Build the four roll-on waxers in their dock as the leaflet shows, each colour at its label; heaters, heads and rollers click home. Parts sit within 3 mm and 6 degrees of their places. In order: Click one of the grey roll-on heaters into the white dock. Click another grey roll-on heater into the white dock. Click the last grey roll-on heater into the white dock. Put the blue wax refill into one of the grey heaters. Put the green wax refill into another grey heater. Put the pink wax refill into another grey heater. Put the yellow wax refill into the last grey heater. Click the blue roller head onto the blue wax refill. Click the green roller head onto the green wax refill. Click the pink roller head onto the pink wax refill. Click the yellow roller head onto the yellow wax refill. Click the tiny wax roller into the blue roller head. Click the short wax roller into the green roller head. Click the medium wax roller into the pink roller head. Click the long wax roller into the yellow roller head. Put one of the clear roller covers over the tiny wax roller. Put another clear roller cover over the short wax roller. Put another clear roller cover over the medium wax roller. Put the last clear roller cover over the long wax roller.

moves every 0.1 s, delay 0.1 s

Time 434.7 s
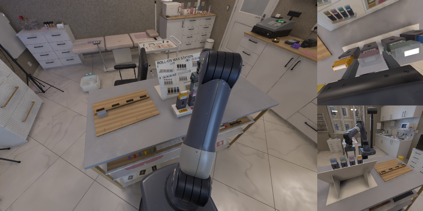C547 R563627406499600504595500532073e542544325 E482548

R479460496
R460476493501499500500
R443497491501498501500
R436511491501497501500
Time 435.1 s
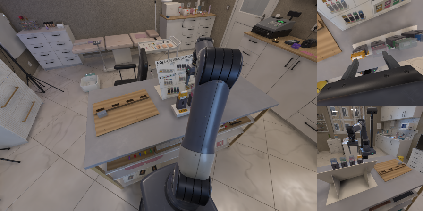C547 R547617404498600505594500533073e534539320 E482548

R436515491502497501500
R437516491502498501500
R437517491501498501500
R437517491501498501500
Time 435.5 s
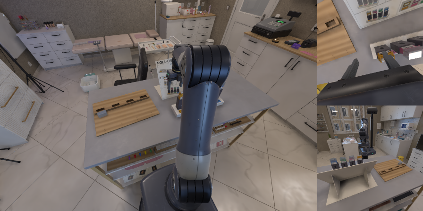C547 R520624401498600507593500536073e525536317 E482548

R436517490502498501500
R437516490502498501500
R437516491501497502500
R437516491501497502500
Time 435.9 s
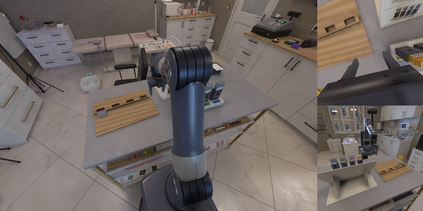C547 R492631397497600509592500540073e514538317 E482548

R437516491501498501500
R436516491502498501500
R437516491502497502500
R437516491
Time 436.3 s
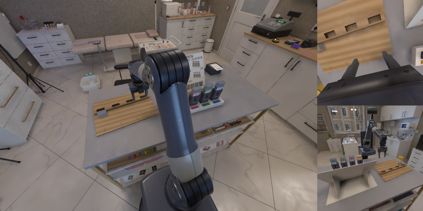C547 R460640393495599511590500543073e502542320 E482548

R437516491501498501500
R437516491502497501500
R437516490502497502500
R437516490501498502500
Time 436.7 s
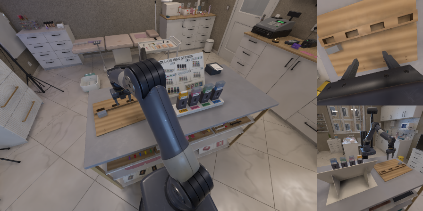C547 R436646390494599513589500546073e487551322 E482548

R437516491501498502500
R441515492502498501500
R449514492502498501500
R458514493501498501500
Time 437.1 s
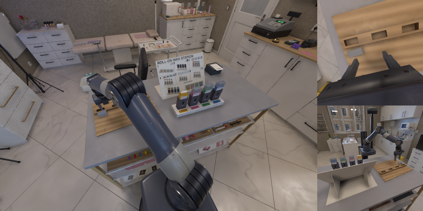C547 R410653386493599514587499549073e472564323 E482548

R470514495
R483514498
R493513499
R500507500
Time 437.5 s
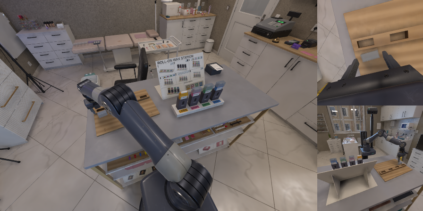C547 R401660385492599515587499549073e466572324 E482548

hold
R501499499
hold
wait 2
R503499500
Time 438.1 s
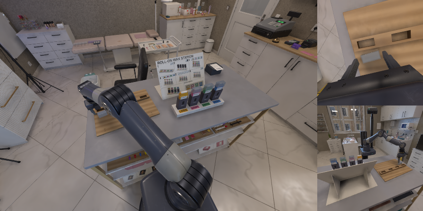C547 R401661385492599515587500549073e466572324 E482548

hold
hold
hold
R501500499500499501500
R501502500
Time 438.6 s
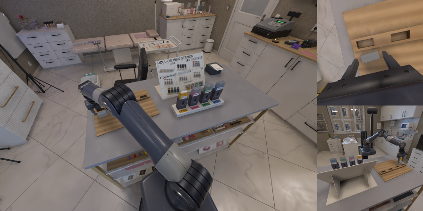C547 R402661385492599515587500550073e467572324 E482548

R502504500501499500500
R502505499
R501505499
R501505500
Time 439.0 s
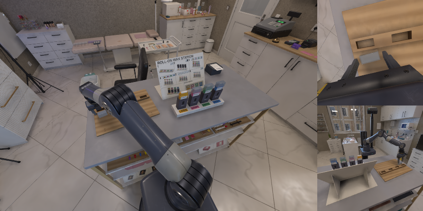C547 R402663385492598515586500551073e466573325 E482548

R501505500
R501504499
R501504499
R501504499
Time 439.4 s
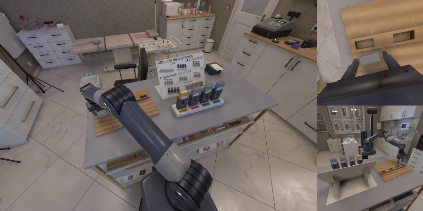C547 R402665385491598515586500551073e466574325 E482548

R501505500
R501505500
R502505499
R502504499
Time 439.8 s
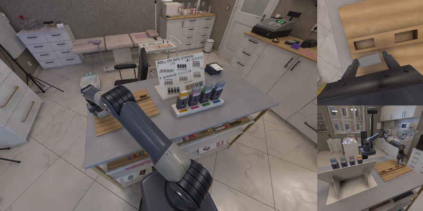C547 R402668385492598515586500551073e465575325 E482548

hold
hold
hold
R501498499500500501460
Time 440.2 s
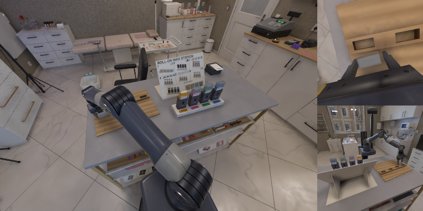C547 R402669385492598515586500551073e465575326 E482548

R501498499500500501460
R501499500500500500460
R501500500500500500460
R501500500500500500490
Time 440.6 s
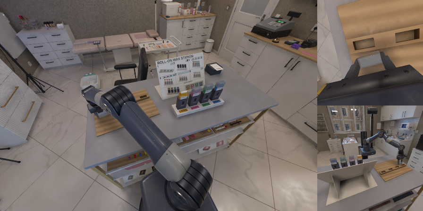C547 R402669385491598515586500551059e465575326 E482548

R501500500500500500490
R501500499500500500490
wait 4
R506490500
R513480501
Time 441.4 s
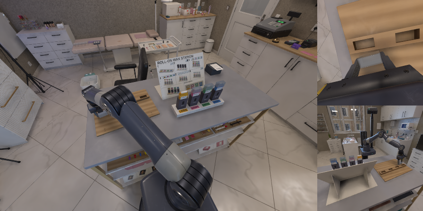C547 R402668385491598515586500551059e466574325 E482548

R529475503501501500500
R544476504502502500500
R556476505502503500500
R561476505502503500500
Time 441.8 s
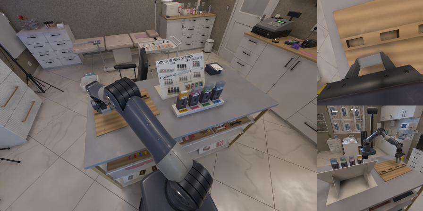C547 R416658387491598517587500549059e477559323 E482548

R562478506502502500500
R563479506502502499500
R564479506502503499500
R563479506502503499500
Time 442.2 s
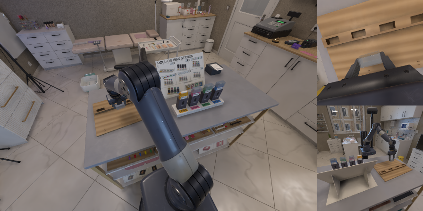C547 R442649389492598520589498546059e493545319 E482548

R563479506503503500500
R563479506503503500500
R564479506502503499500
R563479506502502499500
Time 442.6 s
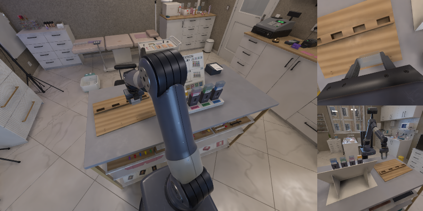C547 R469640392492597525591497542059e508536313 E482548

R563479506502502499500
R563479506502503499500
R562479506502503499500
R563479506502503499500
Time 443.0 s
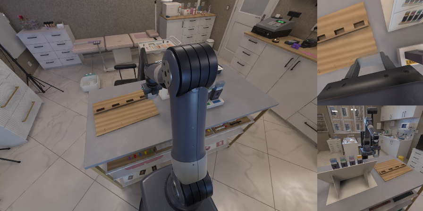C547 R500630395494596528592495538059e519532306 E482548

R562480506502503500500
R562480506502503500500
R558482505502503499500
R552485505502502499500
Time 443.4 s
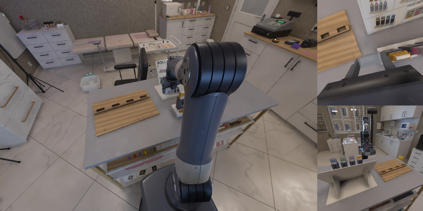C547 R526622397495595531594494534059e527530302 E482548

R544489504502502499500
R535494503
R521503502501501499500
R509509501
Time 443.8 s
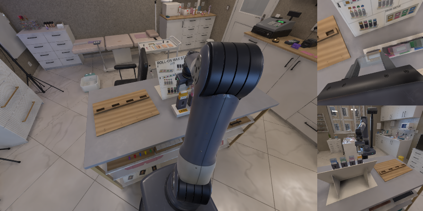C547 R540619398496594533594493532059e531530302 E482548

R503507500
hold
R500500499
hold
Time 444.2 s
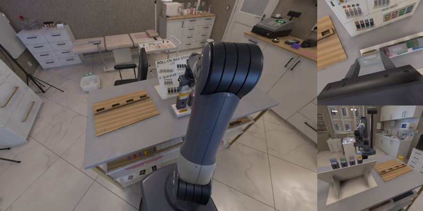C547 R542622398497594533595492532059e531530303 E482548

hold
hold
R499500500
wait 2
R500500499
hold
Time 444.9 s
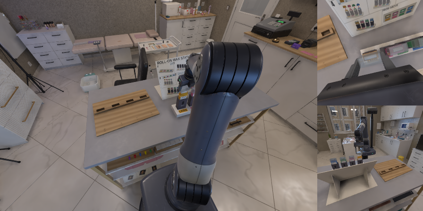C547 R541622398497594533595492532059e531530303 E482548

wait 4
R500501499
R500503499500501501500
R499504499500502501500
R500505499
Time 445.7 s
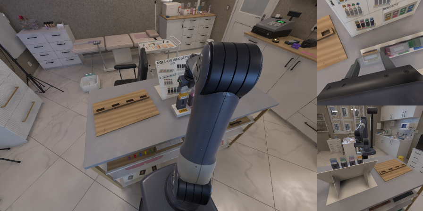C547 R541623398497594533595493530059e531530303 E482548

R500505499
R500505499
R499505499
R499506499
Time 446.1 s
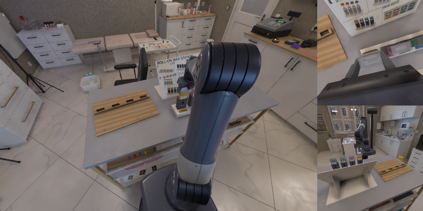C547 R541626398497594533595493530059e531531304 E482548

R500506499
R501504499
R501502499
R501502500
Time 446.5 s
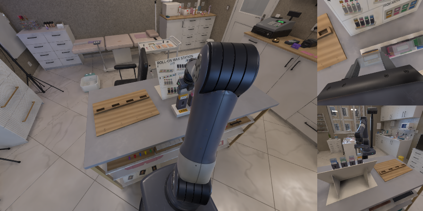C547 R541628398497594533595493530059e532531305 E482548

hold
R501501501
R501500501
R501501500
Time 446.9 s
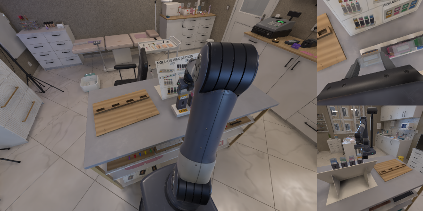C547 R541628398497594533595493530059e532531306 E482548

hold
R500502500498501500500
R500502500494501501500
R500503500491500501500
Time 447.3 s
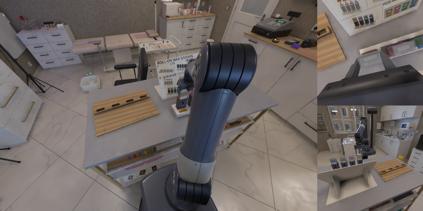C547 R541629399496596528595495530059e532532308 E482548

R500503500489500502500
R500504500491500502500
R500504500494500501500
hold
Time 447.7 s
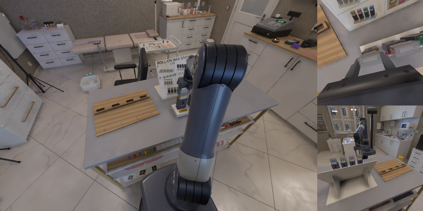C547 R541631399494598517595500530059e533535314 E482548

R500500499499500500500
hold
hold
R500500500500500500514
hold
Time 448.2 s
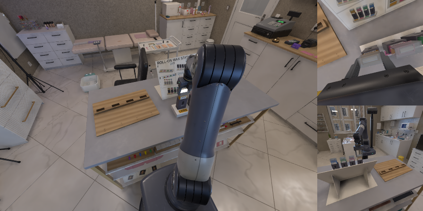C547 R541631399494599516595501530064e533535314 E482548

hold
R500499499
hold
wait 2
R500490499
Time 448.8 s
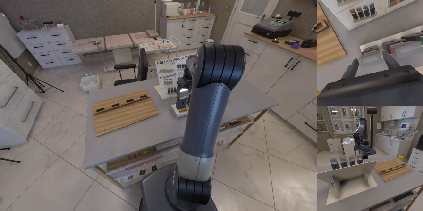C547 R541631399494599516595501530073e533535314 E482548

R500480497
R500474488
R499473478
R498473471
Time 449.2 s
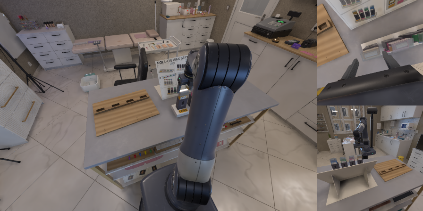C547 R541622394494599516595501530073e532532307 E482548

R498473468
R498477471
R499483476
R499492482
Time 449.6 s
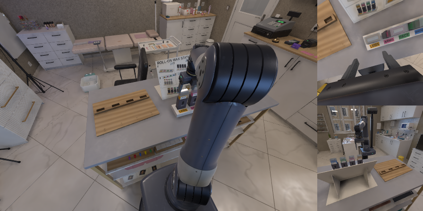C547 R540612382494598516595501530073e530527293 E482548

R499498487
R500501493
R500500498
hold
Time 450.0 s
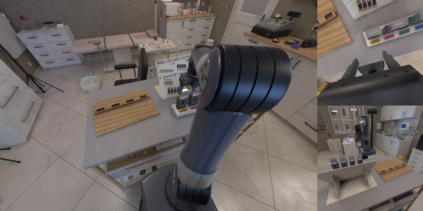C547 R540611379494599516595501530073e529527290 E482548

hold
hold
hold
hold
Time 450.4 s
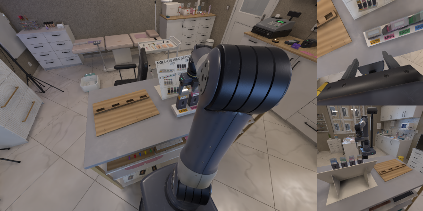C547 R539611379494599516595501530073e529527290 E482548

hold
hold
hold
hold
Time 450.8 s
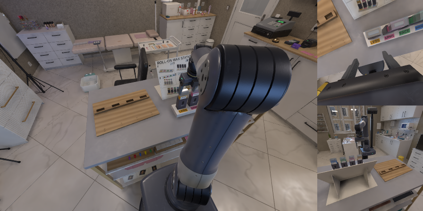C547 R539611379494599516595501530073e529527290 E482548

done
